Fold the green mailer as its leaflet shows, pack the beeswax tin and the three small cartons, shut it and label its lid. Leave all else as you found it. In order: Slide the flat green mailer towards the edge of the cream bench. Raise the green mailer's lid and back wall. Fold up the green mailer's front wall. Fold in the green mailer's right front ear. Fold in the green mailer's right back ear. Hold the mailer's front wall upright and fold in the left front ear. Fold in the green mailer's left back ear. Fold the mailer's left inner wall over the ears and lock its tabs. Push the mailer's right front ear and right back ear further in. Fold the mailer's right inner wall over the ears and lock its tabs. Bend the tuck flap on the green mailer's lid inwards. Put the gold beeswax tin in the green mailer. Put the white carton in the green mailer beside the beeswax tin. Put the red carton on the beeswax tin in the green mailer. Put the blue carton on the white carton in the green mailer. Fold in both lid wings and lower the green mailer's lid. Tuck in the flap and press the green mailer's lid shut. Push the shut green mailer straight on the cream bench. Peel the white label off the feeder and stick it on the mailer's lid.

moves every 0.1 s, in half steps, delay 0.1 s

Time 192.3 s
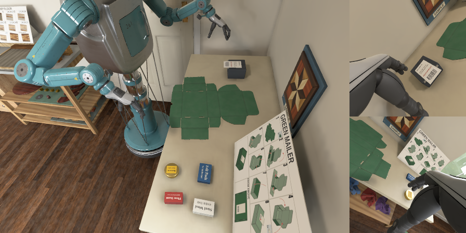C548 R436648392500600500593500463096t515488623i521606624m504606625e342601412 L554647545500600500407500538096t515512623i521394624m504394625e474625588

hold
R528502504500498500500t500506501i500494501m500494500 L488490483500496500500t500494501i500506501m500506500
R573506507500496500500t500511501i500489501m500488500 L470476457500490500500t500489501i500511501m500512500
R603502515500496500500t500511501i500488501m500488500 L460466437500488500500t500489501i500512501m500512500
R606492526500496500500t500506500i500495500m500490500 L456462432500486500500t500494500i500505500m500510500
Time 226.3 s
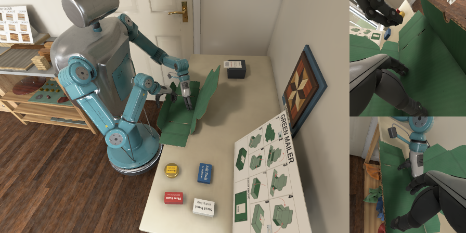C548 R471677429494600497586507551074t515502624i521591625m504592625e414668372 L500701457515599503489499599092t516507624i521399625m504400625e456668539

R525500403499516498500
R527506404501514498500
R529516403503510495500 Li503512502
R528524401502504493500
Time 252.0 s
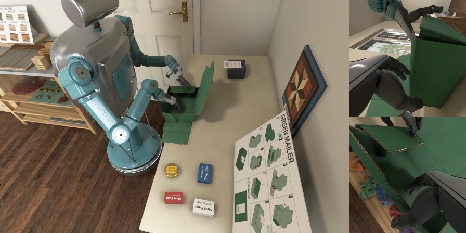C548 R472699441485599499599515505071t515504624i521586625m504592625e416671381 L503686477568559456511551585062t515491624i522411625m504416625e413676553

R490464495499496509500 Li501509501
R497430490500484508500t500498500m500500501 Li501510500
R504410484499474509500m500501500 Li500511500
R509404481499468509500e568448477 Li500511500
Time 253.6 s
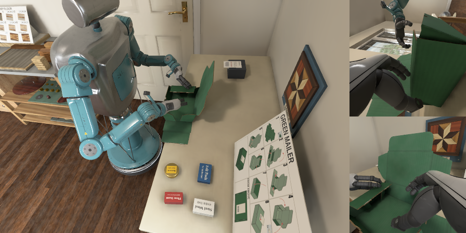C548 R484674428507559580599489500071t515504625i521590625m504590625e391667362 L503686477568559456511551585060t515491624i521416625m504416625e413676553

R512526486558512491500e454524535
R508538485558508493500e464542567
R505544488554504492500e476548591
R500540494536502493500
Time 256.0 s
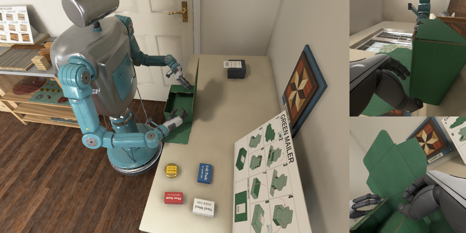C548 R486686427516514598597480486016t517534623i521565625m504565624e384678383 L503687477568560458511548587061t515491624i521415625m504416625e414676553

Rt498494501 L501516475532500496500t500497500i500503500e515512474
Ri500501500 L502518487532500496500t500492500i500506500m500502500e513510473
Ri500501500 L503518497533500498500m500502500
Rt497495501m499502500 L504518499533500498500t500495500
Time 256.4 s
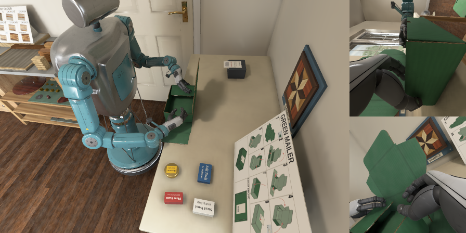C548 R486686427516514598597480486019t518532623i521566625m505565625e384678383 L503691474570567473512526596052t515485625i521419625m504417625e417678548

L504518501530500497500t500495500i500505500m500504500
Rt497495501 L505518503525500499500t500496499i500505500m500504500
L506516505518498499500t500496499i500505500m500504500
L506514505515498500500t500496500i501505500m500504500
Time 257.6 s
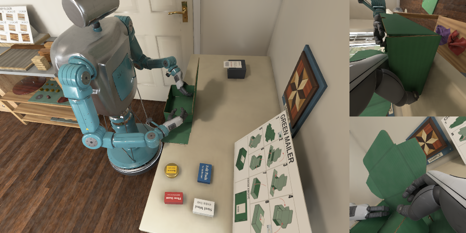C548 R486686427516514598597481487020t518532624i521566625m504567625e384678383 L504698477571570492511500599028t516472623i521429625m504430624e420678545

Lt500495499i500507499m500503500
Lt500494499i500508499m500503500
Lt500493498i500509498m500503499
Lt501492498i500510498m500503499
Lt501491498i500511498m500504499
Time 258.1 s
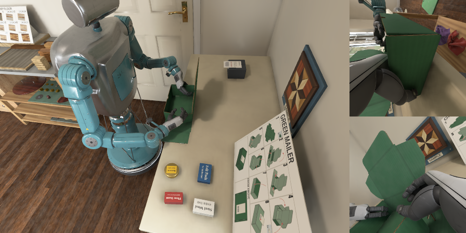C548 R486686427516514598597481487021t518531624i521566625m504567625e384678383 L504698478571570492511500599022t516469623i521431625m504433624e420678546

Lt501490497
Lt501489497i500512497m500504499
Lt501487496i500513497m500504499
Lt501486496m500504499
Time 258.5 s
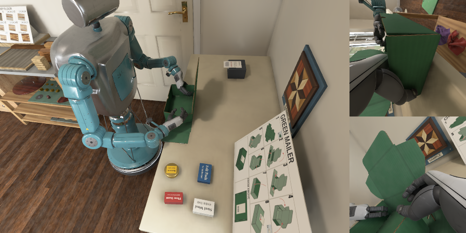C548 R486686427516514598597481487021t518531624i521566625m504567625e384678383 L504698478571570492511500599019t516468623i521432625m504435624e420678546

Lt501485495i499514496m500504499
hold
Lt501483495i499515496m500505499
hold
Lt502481493i500516495m500505498
hold
Lt502480492i500518494m500506497
Lt502479492m500506498
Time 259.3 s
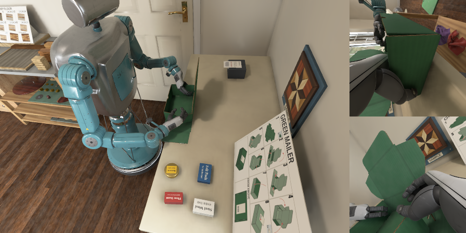C548 R486686427516514598597481487021t518531624i521566625m504567625e384678383 L504698478571570492511500599018t516467623i521433625m504435624e420678546

hold
Lt502477491i499519494
hold
hold
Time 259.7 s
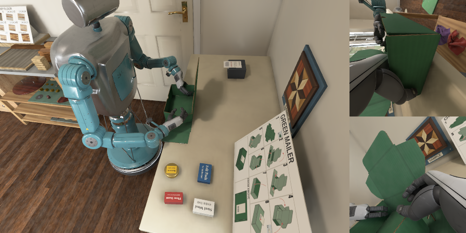C548 R486686427516514598597481487021t518531624i521566625m504567625e384678383 L504698478571570492511500599017t516467623i521434625m504436624e420678546

hold
hold
hold
L499500498t502477490i499516494m500506498
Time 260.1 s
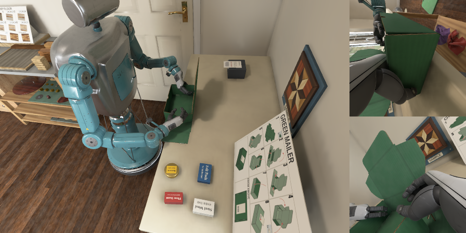C548 R486686427516514598597481487021t518531624i521566625m504567625e384678383 L504698478571570492511500599013t516465623i521438625m504438624e420678546

hold
hold
hold
Lt502480492i499512496m501505499
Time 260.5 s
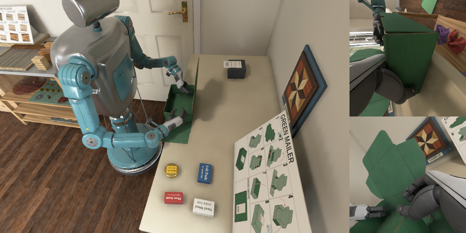C548 R486686427516514598597481487022t518530624i521566625m504567625e384678383 L504698479571570492511500599004t516461621i521442623m504441623e420678546

hold
R499498502497498503500t497496500i500501500 Lt502484494i500510497
R499476498484500509500t497491500i500506500m500505500 Lt501487496i500508498m500503499
R499456490470500511500t498485500i500513500m500511500 Lt501490497i500506498
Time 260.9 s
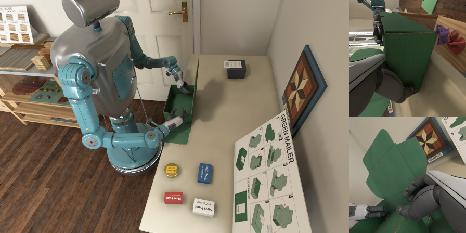C548 R486686427516517597598482487024t517529624i521567625m504567625e384676379 L504698478571570492511500599005t516461622i521442624m505441624e420678546

R495452470457500509500t499484500i500515500m500515500 Lt500494499i499504499m500501500
R492464454447500510500 L500502500499500498500t500497499i500502499
R491472449442500509500t500493500 L502510499500500492500m500501500
R492478452442502509500i500502500e516452443 L502516499499500490500t500495498i500504499m500503499
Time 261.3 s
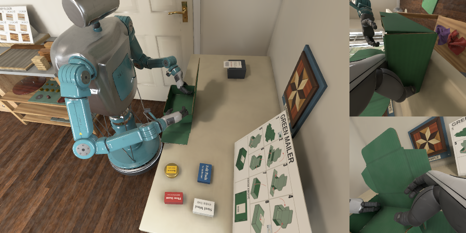C548 R485679419514549586599486492054t515513624i521582625m504582625e386663357 L504698478572569492511500599006t515462623i521441624m505440625e419678546

R493490464443504511500e523474472 L502518501
R497504476441506514500 L502522501501500498500t501493498i500504499
R500514487441508514500 L505526503t502491498i500504499
R500520494441510514500 L505528503i500506498m500503499
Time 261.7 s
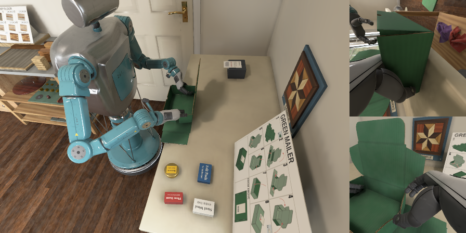C548 R483679412510581557600492494057t515510624i521583626m504583625e392660354 L505699478575566492511501599006t514462623i521442624m504441624e418678546

R502522499441510514500
R502524501441512514500 L505524503501500498500t502491497
R502528501441512514500
R502524501450510513500
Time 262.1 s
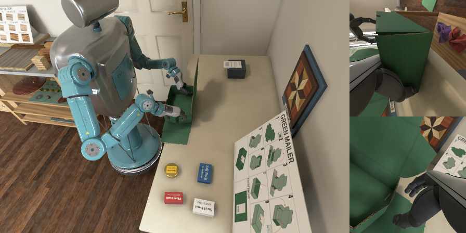C548 R482684410504598518599498487058t515510624i521583626m504583625e406663360 L505699478574567492510501599005t514462623i521443624m504441624e418678546

R502514499471504507500
L503524503
R502502499498500501500
hold
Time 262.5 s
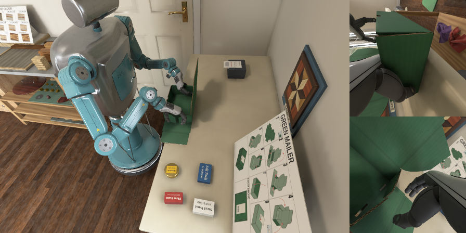C548 R482687409500600500599500484058t515510624i521583626m504583625e410664363 L505699478574567492510501599005t514462623i521443624m504441624e418678546

hold
R501538510501502502500t500498500i500503500m500503500 L504520501503502495500t503488496i499507498m500503499
R501572523 L504516499t504480492i499512495m500506498
R505562543t500498500 L504516499501502496500t504477490i499514494m500507497e493502498
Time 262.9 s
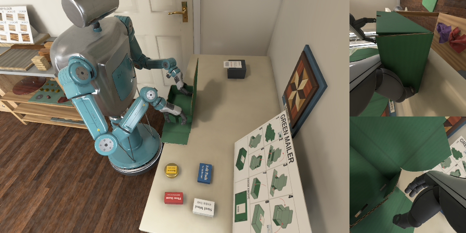C548 R482692410499600500599500483059t515510624i521584626m504584625e408666366 L505699477574567492511500599005t514462623i521443624m504442624e419678546

R511530555t500498500i500502500m500502500 Lt504476490i500515494m500507497e493500498
R512512561t500493500i500507500m500507500
R511508564t500487500i500513499m500512500
R510508562500500500500t501486500i500515499m500514500
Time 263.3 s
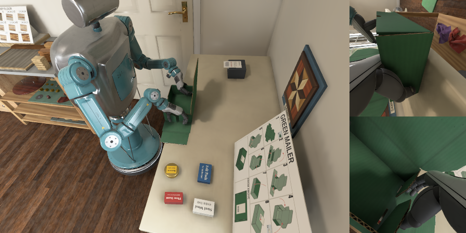C548 R484698422500600500599500483069t515505624i521589626m504589625e413670376 L505699477574567491511501599004t514462623i522444624m504443624e418678546

R511506557t501486499i500512499 Lt504476489
R513506555t502489498i500509499
R511506551
R508504533t502490496i500504499m501507500
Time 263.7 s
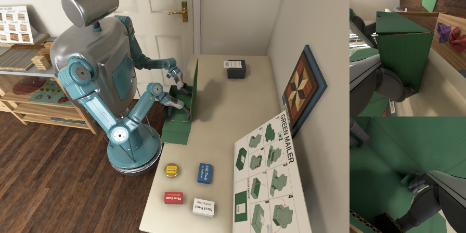C548 R486699434500600500599500483096t515490624i521605624m504600625e417672385 L505699477574567491511501599004t514462623i522444624m504443624e418678546

Rt501491496i500501500m501508500
R501502502t501492496m501508500
Rt503494497m501507499
Rt501495499m501507499
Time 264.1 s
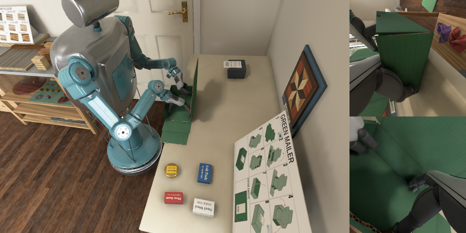C548 R487700437500600500598500483096t515488622i521607624m504604626e417672387 L505699477574567491511501599004t514462623i522444624m504442624e418678546

Rt501496499m501507498
Rt503497499m501507498
Rt503497499m501507498
Rt502497499m501507498
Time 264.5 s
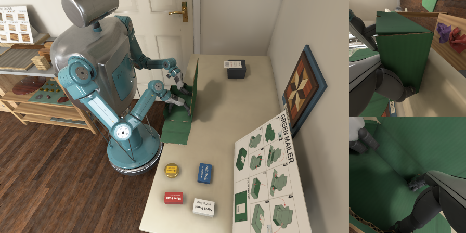C548 R486700437500600500598500483096t515490622i521606624m504606626e417672387 L505699477574567491511501599004t514462623i522444624m504442624e418678546

Rt504496499
Rt502496498
Rt503496498
hold
Rt502495498
Rt503495498
Rt502495498
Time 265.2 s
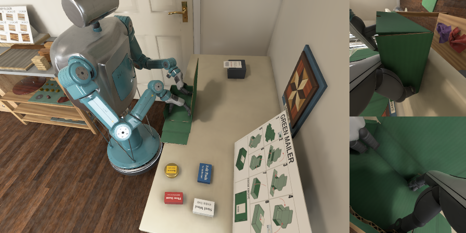C548 R486700437500600500599500483096t516491622i521606624m504607626e417672387 L505699477574567491511501599004t514462623i522444624m504442624e418678546

Rt501495498
Rt503495499
Rt502496499
Rt499498499
hold
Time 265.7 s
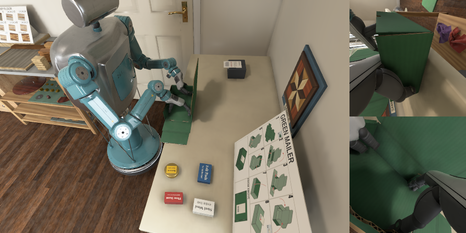C548 R486700437500600500599500483096t516491622i521606624m504607626e417672387 L505699477574567491511501599004t514462623i522444624m504443624e418678546

Rt503498499m501505498
hold
Rt502500500
Rt501501501
Rt498501500
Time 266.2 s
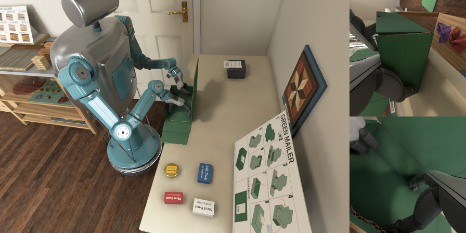C548 R486700437499600500599500483096t517492622i521606624m504608625e417672387 L505699477574567491511501599004t514462623i522444624m504443624e418678546

Rt503500501m500504499
Rt502500500m500503499
Rt501499500
Rt497500499
Rt501499500m501502500
hold
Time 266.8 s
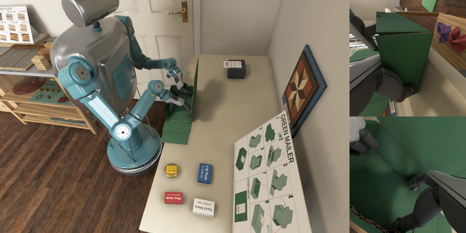C548 R486700437500600500599500483096t517493623i521606624m504608625e418672387 L505699477574567491511501599004t514462623i522444624m504443624e418678546

hold
Rt500499499
Rm500502499
Rt497500499
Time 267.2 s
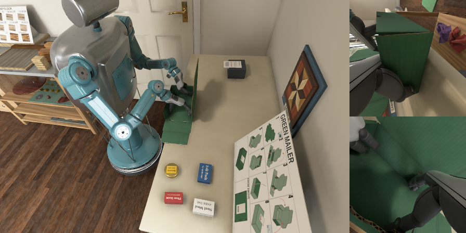C548 R486700437500600500599500483096t518493623i521606624m504607625e418672387 L505699477574567491511501599004t514462623i522444624m504443624e418678546

Rt501499500
Rm500502500
hold
Rt500499500
Rt499500500
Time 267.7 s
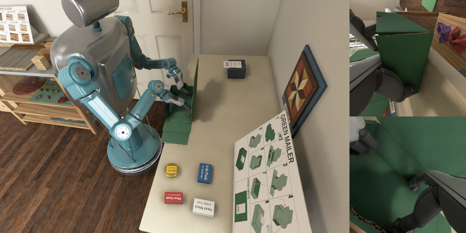C548 R487700437500600500599500483096t518493623i521606624m504607625e418672387 L505699477574567491511501599004t514462623i522444624m504443624e418678546

Rt496500500
Rt501500500
hold
Rt501499499m500501499
Rt497499499
Rt501498499
Rt501499500
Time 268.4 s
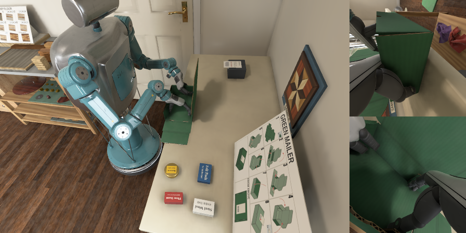C548 R487700437500600500599500483096t517493622i521606624m504606625e418672387 L505699477574567491511501599004t514462623i522444624m504443624e418678546

Rm500502500
R500498494t499508504i500497501m500497500
R495488464t497507502i500492501m500491500e494492466
R489478430500498500500t497505501i500488501m500487500e483484438
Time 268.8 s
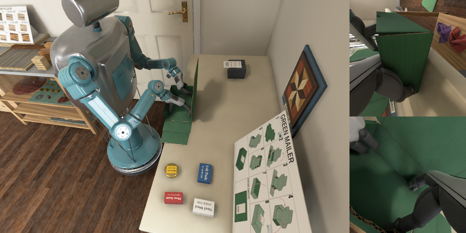C548 R486699436500600500599500483095t518495624i521605625m504605625e417672384 L505699477574567491511501599004t514462623i522444624m504442624e418678546

R486472412501492496500t498500499i500494500m500494500e466478416
R481474410502482493500t499500499i500495500m500495500
R477478411501470489500t500504500i500496500m500497500
R476482415501462483500t500515501i500489501m500493500
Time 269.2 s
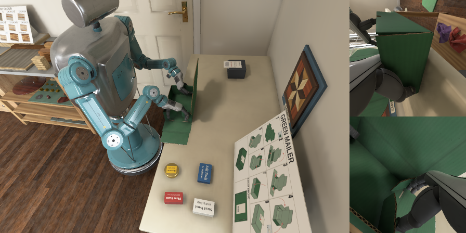C548 R483693418504600501600496492081t515499624i521595625m504595625e407665364 L505699477574567491511501599004t514462623i522444624m504443624e418678546

R475484418502458480500t500501500i500499500m500499500
R475486418503458482500i500502500
R479486418503456482500
R483484424503460482500
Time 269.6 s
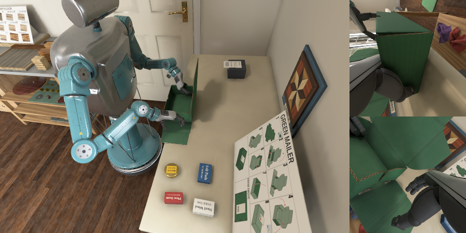C548 R477690400517599505596483523075t515503625i521592626m504592625e389646343 L505699477574567491511501599004t514462623i522444624m504443624e418678546

R491488450503476489500
R499496482
hold
R502502499500500500500
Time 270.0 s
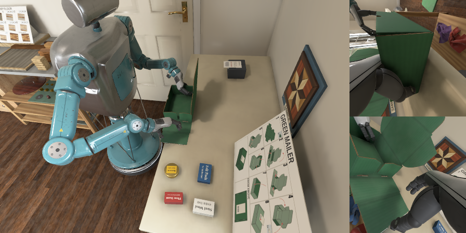C548 R475687392522597509590476537077t515501624i521593626m504593625e384636337 L505699477574567491511501599004t514462623i522444624m504442624e418678546

hold
hold
R502502501
Re494516508
Re486534517
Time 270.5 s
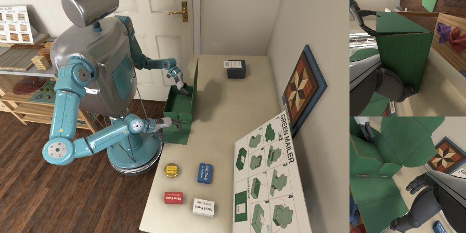C548 R476688392523597509590476537077t515501624i521593626m504593625e384637338 L505699477574567491511501599004t514462623i522444624m504442624e418678546

Re480548525
Re478554532
Re478558538
Re480564546
